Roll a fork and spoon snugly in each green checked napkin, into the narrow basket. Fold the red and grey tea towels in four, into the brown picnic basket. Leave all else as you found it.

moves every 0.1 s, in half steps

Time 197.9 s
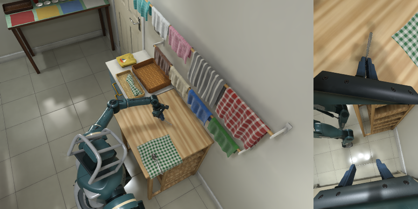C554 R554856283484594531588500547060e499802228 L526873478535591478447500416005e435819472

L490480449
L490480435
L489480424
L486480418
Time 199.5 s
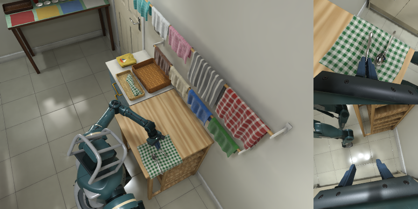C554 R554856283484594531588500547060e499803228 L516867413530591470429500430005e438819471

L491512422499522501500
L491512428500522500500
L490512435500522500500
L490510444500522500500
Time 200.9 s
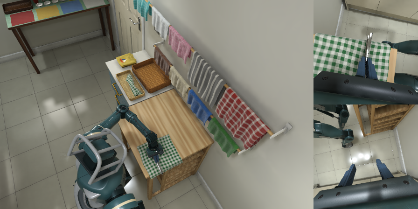C554 R554856283484594531588500547060e499803228 L513871390518591462410500457005e451822464

L500514500
L499516501
L499514501
L501510501
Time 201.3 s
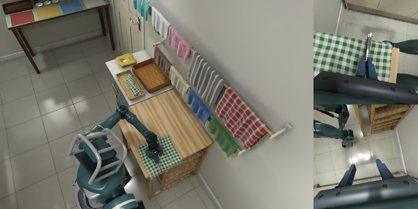C554 R554856283484594531588500547060e499803228 L513874390518591462410500457005e450824464

L501506501
L500504500
hold
hold
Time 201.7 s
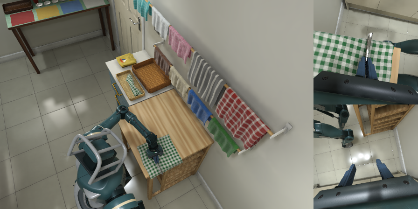C554 R554856283484594531588500547060e499803228 L513875390518591462410500457005e450824464

hold
L500500500500500500509
hold
L500500500500500500510
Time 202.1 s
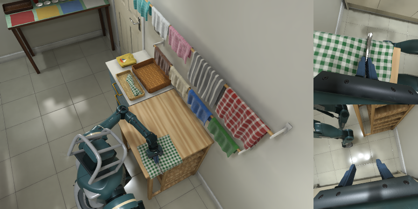C554 R554856283484594531588500547060e499803228 L513875390518591462410500457005e450824464

L501500499500500500504
hold
L500500500
L499500501500500500507
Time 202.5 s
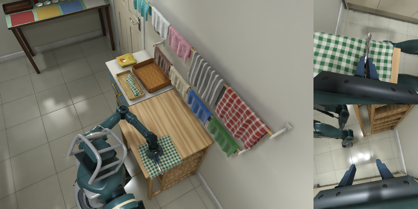C554 R554856283484594531588500547060e499803228 L513875390518591462410500457009e450825464

hold
hold
hold
L500500500500500500504
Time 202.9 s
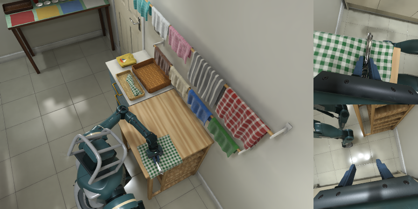C554 R554856283484594531588500547060e499803228 L513875390518591462410500457016e450825464

hold
L500500500500500500504
hold
hold
hold
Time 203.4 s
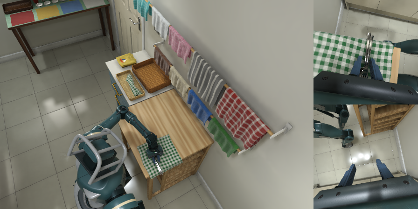C554 R554856283484594531588500547060e499803228 L513875390518591462410500457024e450825464

R493500513 L500492500
R485502527500500500497 L500482500
R473504546 L500470503500500500503
R465504560500500500497 L497466506500500500504
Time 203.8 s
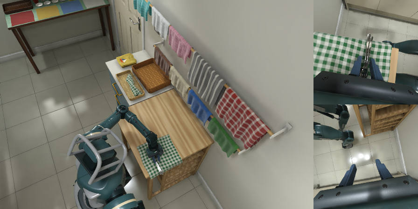C554 R551857289484594530588500547057e499803228 L513872390518591462410500457026e450823465

R460504569 L497468506
R458504571 L496476504
R458504571499500499500 L492488509504500501500e499482504
R457506575496502496500 L488496513509500503504
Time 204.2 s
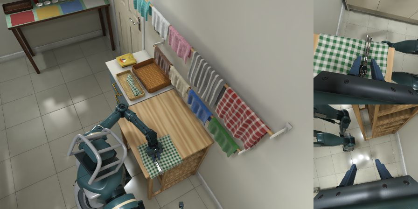C554 R542858303484594530588500547055e503804230 L512867392518591463410500457028e450820466

R456506579494502495500 L482500516510500504500
R451506583494502495497 L476502516511500505500
R447508588494502495500 L471502519513500504500
R445508594493502496496 L467502521511500503504
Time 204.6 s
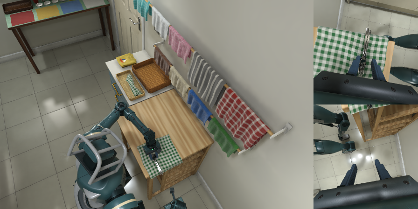C554 R532859321489596525589498546052e513809236 L507867395515594471410501457032e448817467

R445508594493502496500e580530576 L461502524511500503500
R445508594493502493500 L460502525513500504500
R445510594493502493500 L460502525511500505500
R445512591493502496500 L458502524510500504504
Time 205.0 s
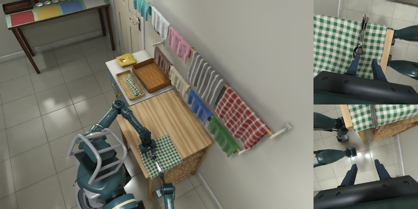C554 R522861338493598520589497545051e530816256 L500867400513597478410503457036e443815470

R449510586493504496500 L460502522510500504500
R451510581494504495497 L461502521513500504500
R457512575494502495500 L465502522513500504500
R461512565493502496500 L469502521511500503504
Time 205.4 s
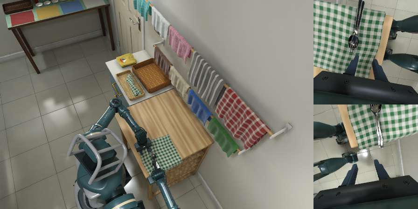C554 R511863356497599515590496543048e540821282 L491868405511598486409504458040e439814472

R468512555493502496500 L475500518510498504500
R474514545494502495500 L479502513510498504500
R480518536496500496500 L485508510507500504500
R484520532 L487514507
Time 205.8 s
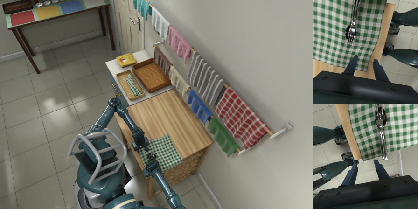C554 R504867368501600510591495542048e542824299 L486868408508599494410505457044e437813472

R485524527 L489520506
R487524523 L492522506500500500504
R489522517 L494520503
R495516511 L497516503
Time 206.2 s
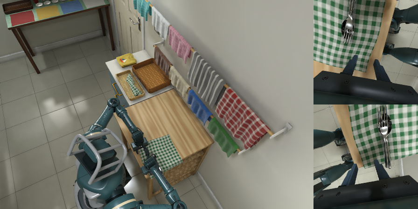C554 R502871372501600510590495542048e541827305 L484872409508600494410505458048e435815473

R497508506 L499508501
hold
hold
hold
R503506500 L500506500
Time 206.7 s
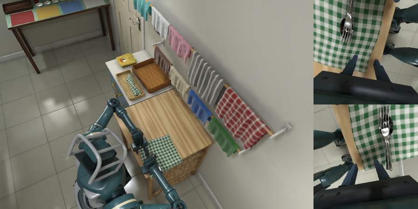C554 R501873374501600510590495542048e541827305 L484874410508600494410505458048e435816473

R504514501 L500514500
R506518503 L500520500
R506520503 L500520500
R504516501 L500516500e500502500
